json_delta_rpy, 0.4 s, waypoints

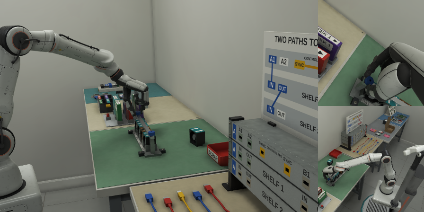R 683 211 101, 4 -1 -100, 98 -21 4, 6, tips 13 45 176, 32 81 178, 8 63 99, -14 59 89, -31 58 80. Base. Camera 120 -1240 530, 41 88 -25, 90 -43 -4

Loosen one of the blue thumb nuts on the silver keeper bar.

{"arm": {"position": {"x": 0.9, "y": -1.6, "z": -0.5}, "rotation": {"roll": 0.0, "pitch": 0.0, "yaw": 0.1}, "grip": 0.00, "thumb": {"thumb_x": -8.8, "thumb_y": 3.4, "thumb_z": -0.6}, "index": {"index_x": 7.4, "index_y": -1.3, "index_z": -0.3}, "middle": {"middle_x": 0.9, "middle_y": 0.0, "middle_z": -0.8}, "ring": {"ring_x": 0.0, "ring_y": 0.0, "ring_z": 0.2}, "little": {"little_x": 0.8, "little_y": 0.1, "little_z": -0.9}}, "base": {"forward": -0.1, "left": 0.3, "turn_left": 0.0}}
